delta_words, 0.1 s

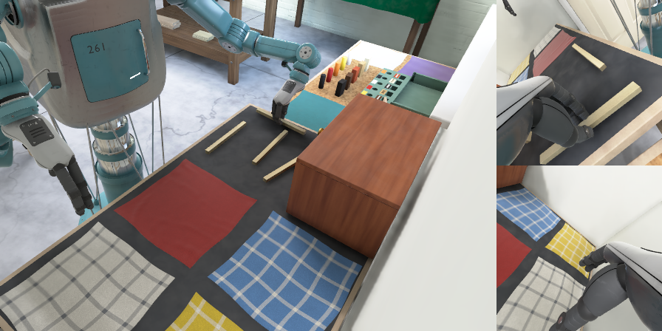R -293 462 435, 0 100 0, 73 0 -68, 96, tips 15 -12 123, 21 106 124, 4 106 125. L 148 666 990, 0 100 0, 60 0 80, 9, tips 15 -33 125, 22 -56 126, 4 -58 125. Base. Camera 687, 4 67 74, 100 -6 0

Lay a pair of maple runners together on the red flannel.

R right 0t500500500 L left 2 up 17 near 1 ccw 1 close 9t503482494i499512496m500505498
